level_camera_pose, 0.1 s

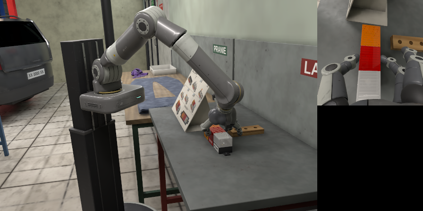R 237 467 1160, -3 79 62, 99 -8 14, 55, tips 0 -41 175, 30 94 176, 0 37 178, -30 95 176. Base. Camera 533, -2 28 96, 100 6 0
R559617540497579562599492514055t500500500i500500500m500500500r500500500 B500500500

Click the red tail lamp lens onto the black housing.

R559616540497579562599492515055t500499500i500501500m500501500
